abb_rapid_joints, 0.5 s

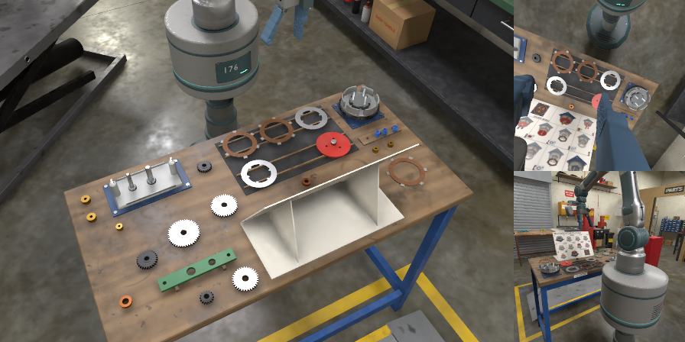R joints -4 9 108 0 63 4, 487 32 346, 0 0 -100, 0 100 0, 90. Torso joints 274. Base. Camera 1384 -624 1084, -55 32 -77, 52 86 -1
MoveAbsJ [-4.0,9.2,108.0,0.0,62.8,4.0], vmax, fine, tool0;
g_MoveTo 90.0;
Set_torso [274.4];
Set_base [0.0,0.0,0.0];

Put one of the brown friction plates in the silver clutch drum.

MoveAbsJ [-2.0,5.9,124.8,-15.7,35.2,8.1], vmax, fine, tool0;
g_MoveTo 44.1;
Set_base [-0.1,-0.1,0.0];
